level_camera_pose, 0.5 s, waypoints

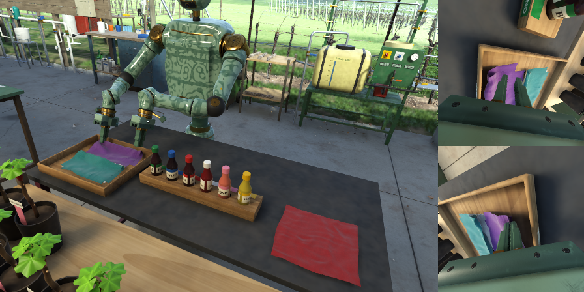R -523 622 1151, -17 91 -38, 38 42 82, 2. L -323 577 1049, -18 91 -38, -39 -42 -82, 16. Base. Camera 666, 3 48 88, 100 -5 0
R369655538483591462538542582002 L419644512482591462461458418016 B500500500

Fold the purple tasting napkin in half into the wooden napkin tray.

R369656538483591462538542583000 L418654504482591462461458418000
